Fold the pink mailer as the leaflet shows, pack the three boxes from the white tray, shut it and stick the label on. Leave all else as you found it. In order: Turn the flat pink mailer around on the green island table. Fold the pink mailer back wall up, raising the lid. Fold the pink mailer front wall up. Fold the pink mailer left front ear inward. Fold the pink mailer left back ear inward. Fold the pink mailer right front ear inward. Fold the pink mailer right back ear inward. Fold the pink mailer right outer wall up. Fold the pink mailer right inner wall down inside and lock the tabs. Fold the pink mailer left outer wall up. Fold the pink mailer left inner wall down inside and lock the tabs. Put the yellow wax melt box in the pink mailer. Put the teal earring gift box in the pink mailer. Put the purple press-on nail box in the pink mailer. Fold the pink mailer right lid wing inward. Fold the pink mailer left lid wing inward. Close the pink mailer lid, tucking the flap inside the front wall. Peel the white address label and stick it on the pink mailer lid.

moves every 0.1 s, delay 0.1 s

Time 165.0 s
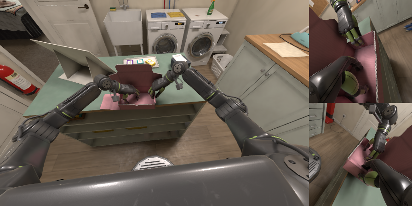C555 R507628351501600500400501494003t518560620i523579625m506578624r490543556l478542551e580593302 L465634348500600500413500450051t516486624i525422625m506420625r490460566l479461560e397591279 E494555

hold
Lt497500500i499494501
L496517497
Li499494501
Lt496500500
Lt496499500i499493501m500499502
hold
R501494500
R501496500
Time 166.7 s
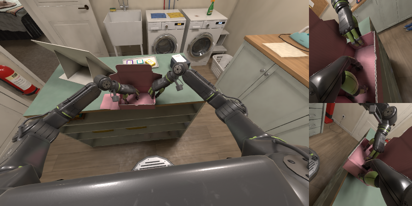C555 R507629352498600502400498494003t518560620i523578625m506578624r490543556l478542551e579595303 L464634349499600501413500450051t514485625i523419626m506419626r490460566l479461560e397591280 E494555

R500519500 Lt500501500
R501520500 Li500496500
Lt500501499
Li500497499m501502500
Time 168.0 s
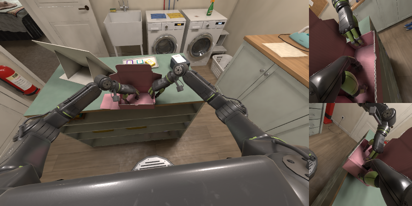C555 R506629353495600503400495494003t518560620i523578625m506577625r490543555l478542551e580595303 L464634350499600501414500449046t514482623i523418625m506424624r491460563l479461557e397591281 E494555

Lt501500501r500500497
Lt501501500i501504500m500498500r499499499l500500499
R500527500 Lm500498500r499499500l500500501
R500524500 Lt501502500i500503500r500499502
R500520500 Ll500500502
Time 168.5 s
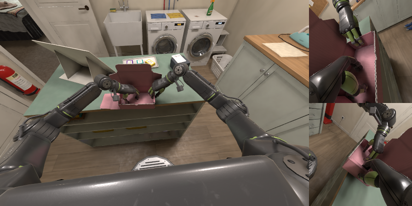C555 R506629353495600503400495493003t518560620i523578625m506577625r490543555l478542551e580594303 L464634350499600501414500449047t514482624i523419625m506423625r490459561l479460555e397591281 E494555

R500513500 Lr500500502l500501502
R500507500 Lr500500502
R500502500498501494500 Lt501502501i500502501
R499498500499501493500 Ll500500501
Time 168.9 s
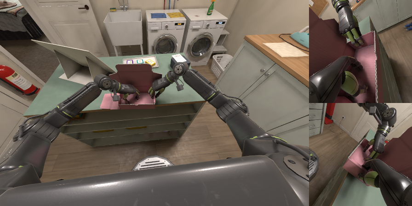C555 R507629352498600501400498494003t518560620i523578625m506577625r490543555l478542551e580593303 L465634349500600500414500450047t515483624i524419625m506423624r490459563l479461557e397591280 E494555

R498497500499500492500 Lr500500501
R498497500500500491500
R498497500500500490500
R498498500500500490500
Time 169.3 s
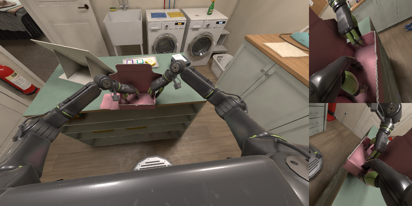C555 R507628351509600501401509494004t518559620i523579625m506578625r490542555l478542551e577590305 L465634348500600500413500450047t515483624i524420625m506422625r490459564l478461558e397591279 E494555

R498498500500500491500
R499500500500500492500 L496516496
R500503500500500494500 Ll501500501
R500507500
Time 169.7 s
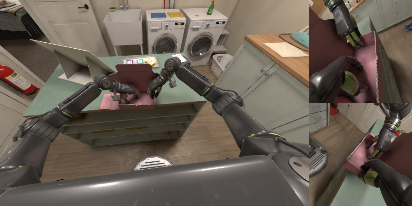C555 R507627351520598502402520494004t518559621i523579625m506577625r490542555l478542551e575588308 L465634348500600500414500450047t515483624i524420625m506422625r490459564l478461558e397591279 E494555

R501510500t502526483m500483495
R501513500
R501517500
R501520500498501497500
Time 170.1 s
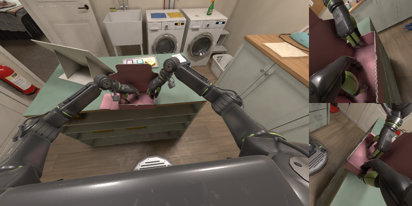C555 R506628352520598503402520494004t518558621i523578625m506577624r490542554l478542551e574589308 L465634349499600500414500450047t515483624i523420625m506422625r490459564l479461559e397591280 E494555

R502522500
R502523500
hold
hold
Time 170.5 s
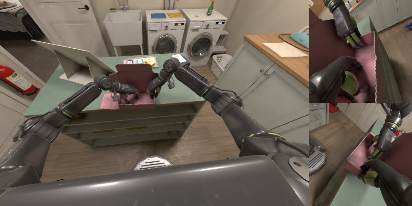C555 R506628353519598504402519495004t518557621i523577625m506576624r490542554l478542551e574589309 L464634349499600501414500450047t514482624i523419625m506422625r490459564l479461559e397591281 E494555

hold
R502523500
R502523500497500494500
R502524500497501493500
R501524500496501492500
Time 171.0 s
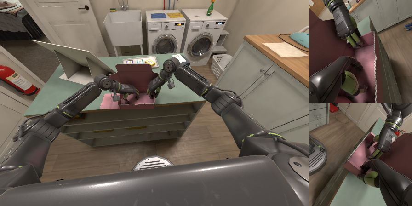C555 R506628353520598504402520495004t518557621i523577625m506576624r490542554l478542551e574589309 L464634349499600501414500450047t514482624i523419625m506422625r490459564l479461559e397591281 E494555

R502524500496501492500
R502525500497501492500
R502525500
R502525500497500493500
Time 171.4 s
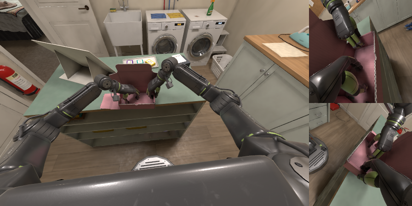C555 R506628353524597504403524495004t518557622i523576625m506575624r490542553l478542551e572588310 L464634350499600501414500450047t514482624i523419625m506422625r490459564l479461559e397591281 E494555

hold
hold
R502523500 L496515498
R502519500
R503514500 L498513497e498499498
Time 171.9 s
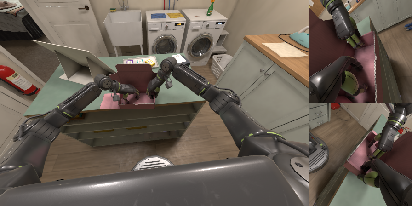C555 R506628353525597504403525495004t518557622i523576625m506575624r490542553l478542551e572588310 L464634349499600501414500450047t514482624i523419625m506422625r490459564l479461559e397591281 E494555

R504509499 L499511496498499502500
R507505498498499495500 L503510493m500499500r500501501
R511502497498498496500 L508509489498498502500
R518501494498498497500 L514508485498497502500
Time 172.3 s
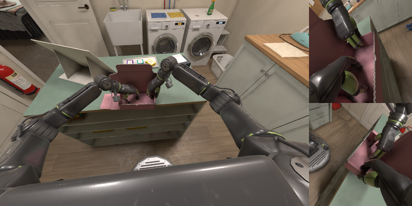C555 R507627350527596503404527493005t518557621i523578625m506576624r490543555l478542551e574587308 L466634347499600500414500448047t513483624i522420625m506421625r490460565l479461559e397590278 E494555

R522501493499497498500 L519508482498497502500
R522501493500497498500t502527483 L519508483498497502500
R518501494500497498500 L515508485498497502500
R513501496 L510508489498498502500
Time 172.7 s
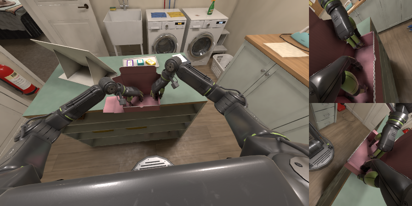C555 R515627348528596503405528488005t518557621i523578625m506576624r490543556l478542551e579587306 L474634342499600500418499443049t515484624i522419625m506421625r490460565l479461559e398592278 E494555

R509501498500499499500 L506508491498499502500
R506501499 L503508493
hold
hold
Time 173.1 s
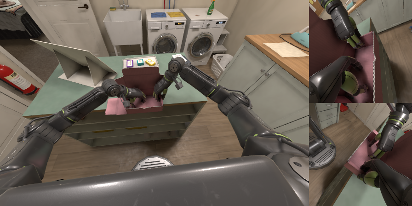C555 R516627347528596504405528486005t518557621i523578625m506576624r490543556l478542551e581588305 L476634341499600500418499442049t515484624i522419625m506421625r490460565l479461559e399593278 E494555

L500498497499500502500t501497500i501503500m500502500
L500487499499500501500t501493499i501506500m500504500r500499499l500500499
L500474501t501488498i500507499m500507499r500500497l500500497
L501465500t500502500i500501500m500500501r500500501l500500501
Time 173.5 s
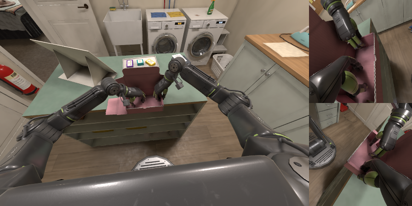C555 R517627347528596504405528486005t518557621i523577625m506576624r490543556l478542551e581587305 L475629340499600499418499442038t516478624i523425625m506425625r491460564l479461558e399591279 E494555

L500464498501499500500
L499467497503497498500t499508501m500497501l500500502
L499475495505494496500
L499482493506491494500
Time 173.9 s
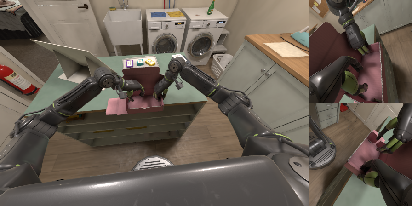C555 R517627347528596504405528486005t518557621i523577625m506576624r490543556l478542551e581587305 L475615339503600505422505437045t515483624i523423625m506423626r491460566l479461559e396587280 E494555

L498487492508489492500
L497489492509489491500
L498490491509489491500
L498491491509488492500
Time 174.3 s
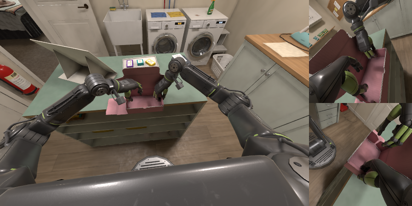C555 R517627347528596504405528487005t518557621i523577625m506576624r490543556l478542551e581587305 L474610337513598517434521428045t515484624i523423625m506423626r491460566l479461559e391590271 E494555

L499491493509488492500
L500491496510489492500
L502491502510489493500
L503491508510489493500
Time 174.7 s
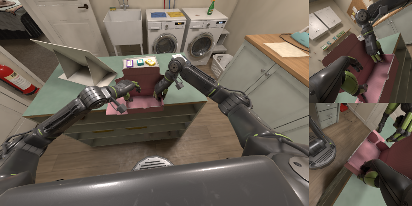C555 R517627347528596504405528487005t517557621i523577625m506576624r490543556l478542551e581587305 L475606337521591536454541422045t515484624i523423625m506423626r491460566l479461559e391597264 E494555

L504493513510489494500
L504494516509491496500e514515500
L503496518506494497500e511508505
L501497520504496498500
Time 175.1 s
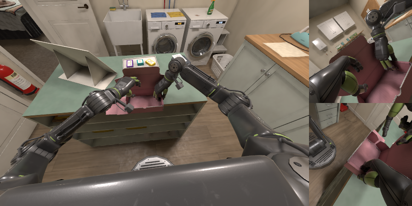C555 R517627347528596504405528487005t518557621i523577625m506576624r490543556l478542551e581587305 L476604344521585547465552422045t515484624i523423625m506423626r491460566l479461559e396603264 E494555

L499498521
L498499520
L498500514m500499500
L498500505499500501500
